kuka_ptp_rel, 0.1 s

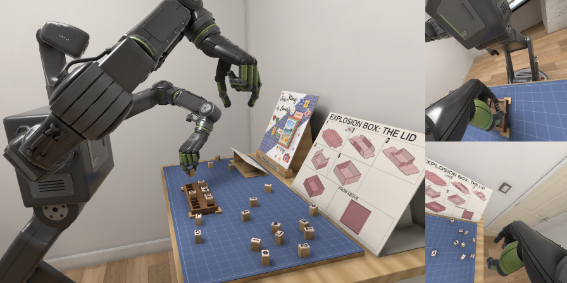R joints 121 45 -77 95 -101 109 -116, 486 -242 376, -1 0 -100, 94 -34 -1, 21, tips 15 22 124, 16 72 125, 6 44 74, -10 40 66, -22 39 60. L joints 107 46 -113 104 136 -77 -94, 362 161 88, 0 1 -100, 76 65 0, 8, tips 15 -31 124, 15 -63 125, 7 -44 64, -9 -41 58, -21 -41 52. Torso joints 373. Base. Camera 386 -859 456, 6 96 -26, 99 -8 -7

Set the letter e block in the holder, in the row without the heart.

R: PTP_REL {A1 0.19, A2 -0.14, A3 0.05, A4 -0.27, A5 0.06, A6 0.15, A7 -0.14}
R: GRIP(21.0)
L: PTP_REL {A1 -0.63, A2 -6.56, A3 0.82, A4 -2.68, A5 0.21, A6 -2.88, A7 -4.59}
L: GRIP(0.0)
L: SET_index({index_x -0.5, index_y -0.9, index_z 0.9})
L: SET_middle({middle_x 0.0, middle_y 0.0, middle_z -0.9})
SET_torso({t1 -1.8})
